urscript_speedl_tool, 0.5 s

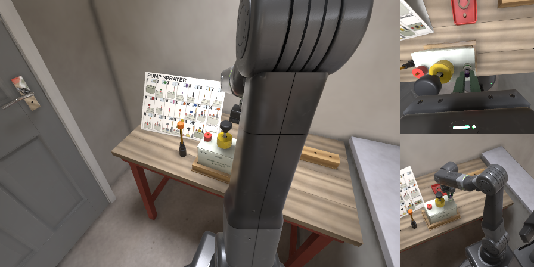R 158 477 523, 0 100 0, 92 0 -40, 11. Base. Camera 676, 0 66 75, 100 0 0

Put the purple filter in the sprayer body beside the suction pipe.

speedl(in_tool([0.000, 0.002, 0.024, 0.00, 0.00, 0.00]), a=5)
rq_move(255)
set_base([0.000, 0.000, 0.000])
